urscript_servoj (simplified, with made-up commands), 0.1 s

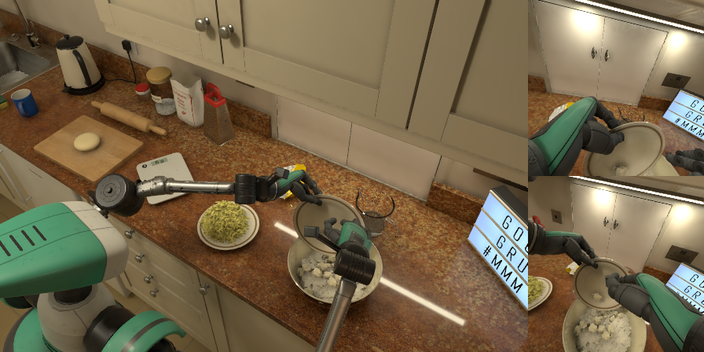R joints 68 77 -14 92 -81 83 -163, 517 -405 231, 12 44 -89, 99 4 16, 15, tips 51 83 84, 22 113 121, 4 111 125, -13 114 119, -34 117 92. L joints 129 -20 -95 46 72 -55 114, 618 -304 241, 29 -70 -66, -94 -32 -7, 0, tips 15 -38 124, 21 -51 126, 8 -51 125, -12 -49 121, -27 -48 108. Torso joints 177. Camera -68 -662 1082, 56 44 -70, 58 -81 -4
right: servoj([1.1901, 1.3486, -0.2379, 1.5992, -1.4099, 1.4547, -2.8441])
right: rq_move(216)
right: set_thumb([0.051, 0.083, 0.084])
right: set_index([0.022, 0.113, 0.121])
right: set_middle([0.004, 0.111, 0.125])
right: set_ring([-0.013, 0.114, 0.119])
right: set_little([-0.034, 0.117, 0.092])
left: servoj([2.2520, -0.3444, -1.6559, 0.8041, 1.2524, -0.9516, 1.9846])
left: rq_move(255)
left: set_thumb([0.015, -0.038, 0.124])
left: set_index([0.021, -0.051, 0.126])
left: set_middle([0.008, -0.051, 0.125])
left: set_ring([-0.012, -0.049, 0.121])
left: set_little([-0.027, -0.048, 0.108])
set_torso([0.177])

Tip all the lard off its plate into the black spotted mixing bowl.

right: servoj([1.1090, 1.3792, -0.2321, 1.6853, -1.3927, 1.3915, -2.7974])
right: set_thumb([0.051, 0.082, 0.084])
right: set_index([0.021, 0.113, 0.121])
right: set_little([-0.034, 0.118, 0.092])
left: servoj([2.2529, -0.3400, -1.6551, 0.8100, 1.2516, -0.9507, 1.9891])
left: set_thumb([0.022, -0.077, 0.102])
left: set_index([0.019, -0.028, 0.114])
left: set_middle([0.005, -0.038, 0.117])
left: set_ring([-0.011, -0.045, 0.119])
left: set_little([-0.028, -0.047, 0.109])
